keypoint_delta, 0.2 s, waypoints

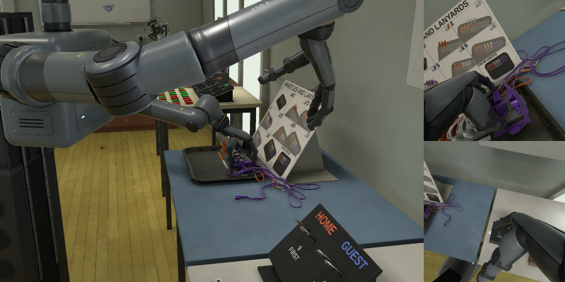R 146 173 824, -57 75 35, 79 61 0, 96, tips 17 -13 122, 29 106 123, 6 107 125, -18 107 121. L 99 513 1407, 8 99 -8, -97 5 -25, 38, tips 17 -9 123, 27 -83 125, 6 -44 69, -13 -41 61. Base. Camera 558, 0 30 95, 100 1 0

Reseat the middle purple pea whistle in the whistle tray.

R500499500501502499502500498t500500500i500500500m500500500r500500500 L501510504513499500483501492t500498500i500503500m500500500r500500501 B500500500
